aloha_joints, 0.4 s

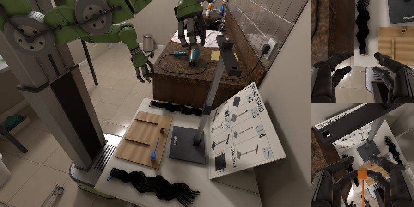R joints -39 21 69 32 102 144 -94, 560 83 469, 34 -16 -93, -40 -92 1, 32, tips 18 -24 146, 18 24 147, -18 16 145, -18 -16 145. L joints -3 -68 58 106 146 91 -115, 329 215 219, 35 9 -93, -1 -99 -10, 52, tips 19 34 147, 18 -34 146, -18 -34 146, -18 34 146. Torso joints 825. Base. Camera 575 -477 650, -21 73 -65, 96 28 0
[-0.046, -1.180, 1.017, 1.849, 2.555, 1.591, -2.015, 0.41, 0.019, 0.034, 0.147, 0.018, -0.034, 0.146, -0.018, -0.034, 0.146, -0.018, 0.034, 0.146, -0.681, 0.371, 1.204, 0.556, 1.783, 2.506, -1.636, 0.26, 0.018, -0.024, 0.146, 0.018, 0.024, 0.147, -0.018, 0.016, 0.145, -0.018, -0.016, 0.145, 0.825, 0.000, 0.000, 0.000]

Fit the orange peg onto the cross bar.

[-0.045, -1.181, 1.017, 1.850, 2.556, 1.591, -2.016, 0.41, 0.019, 0.034, 0.147, 0.018, -0.034, 0.146, -0.018, -0.034, 0.147, -0.018, 0.034, 0.146, -0.625, 0.638, 1.093, 0.449, 1.956, 2.411, -1.870, 0.26, 0.018, -0.024, 0.146, 0.018, 0.024, 0.146, -0.018, -0.001, 0.137, -0.018, 0.002, 0.137, 0.825, 0.000, 0.000, 0.000]
